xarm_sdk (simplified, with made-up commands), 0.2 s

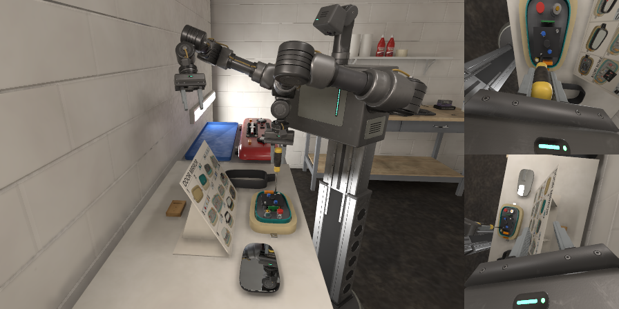R 552 -229 439, 13 51 -85, 97 -26 0, 46. L 275 -63 222, 1 0 -100, 66 -75 0, 29. Base. Camera 987 677 625, -52 -78 -35, -83 55 0
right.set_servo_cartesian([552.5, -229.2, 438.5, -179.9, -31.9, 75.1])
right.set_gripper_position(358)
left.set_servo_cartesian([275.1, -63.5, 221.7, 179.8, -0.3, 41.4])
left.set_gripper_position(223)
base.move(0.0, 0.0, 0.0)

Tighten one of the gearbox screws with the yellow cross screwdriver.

right.set_servo_cartesian([552.3, -229.2, 438.5, -180.0, -32.0, 75.1])
left.set_servo_cartesian([274.5, -63.0, 221.4, 179.7, 0.2, 73.4])
left.set_gripper_position(0)
base.move(-0.2, 0.0, 0.0)
